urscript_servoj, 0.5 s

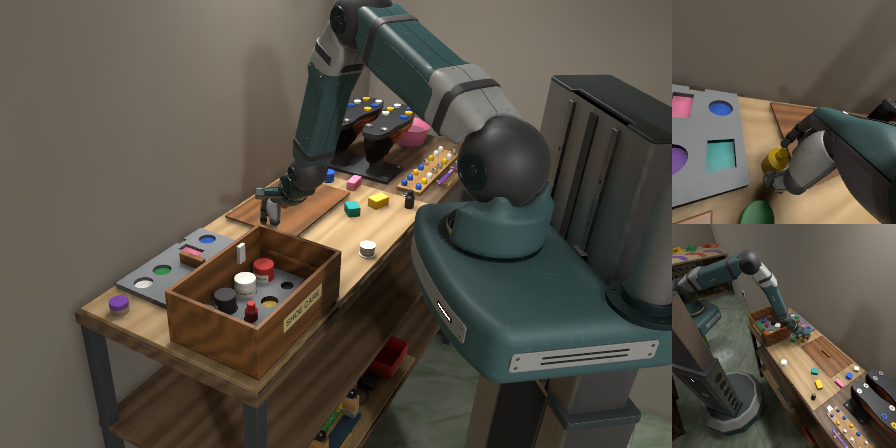R joints 68 64 97 -21 19, 312 -546 47, 21 1 -98, 13 -99 2, 28, tips 15 17 124, 15 77 125, 6 43 74. Torso joints 770. Base. Camera 419 673 774, -18 -85 -50, -98 19 4
servoj([1.1803, 1.1173, 1.6913, -0.3615, 0.3290])
rq_move(181)
set_thumb([0.015, 0.017, 0.124])
set_index([0.015, 0.077, 0.125])
set_middle([0.006, 0.043, 0.074])
set_torso([0.770])
set_base([0.000, 0.000, 0.0000])

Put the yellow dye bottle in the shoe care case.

servoj([1.1803, 1.1299, 1.6837, -0.3671, 0.3300])
rq_move(192)
set_thumb([0.015, 0.022, 0.124])
set_index([0.015, 0.072, 0.125])
set_middle([0.006, 0.044, 0.074])
set_base([0.000, 0.000, -0.0001])
